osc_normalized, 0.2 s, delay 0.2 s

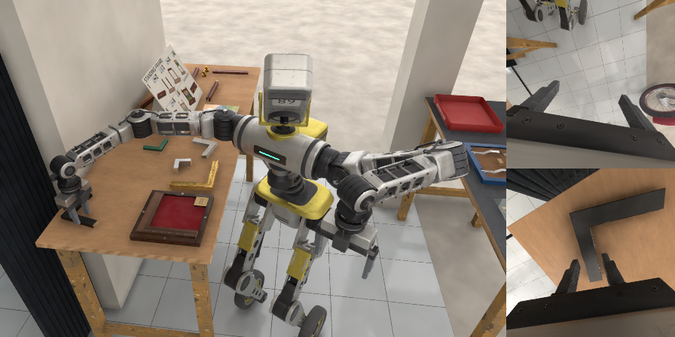R 502 -498 31, 0 0 -100, -96 -27 0, 41. L 343 353 246, 0 0 -100, 0 100 0, 110. Base. Camera 946 522 970, -65 -45 -61, -58 82 1

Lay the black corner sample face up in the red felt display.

[0.000, 0.000, -0.016, 0.000, 0.000, 0.000, 0.25, 0.000, 0.000, 0.000, 0.000, 0.000, 0.000, -1.00, 0.000, 0.000, 0.000]
